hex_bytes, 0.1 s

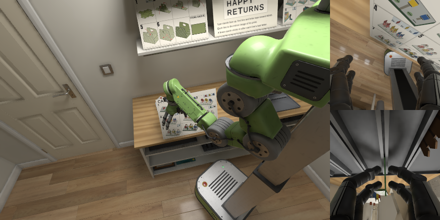R 592 876 935, -62 78 -11, 16 -1 -99, 13, tips 19 -15 146, 18 15 146, -18 14 146, -18 -15 147. L -9 713 583, 0 100 0, 80 0 60, 126, tips 18 74 147, 18 -74 147, -18 -74 147, -18 74 147. Base. Camera 932, -7 73 68, 100 10 0

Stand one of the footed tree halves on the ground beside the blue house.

80280080E80A8D57FAE42800800800800800800800800800800800800800800800800800800000800800800800800800800800800800800800800800800
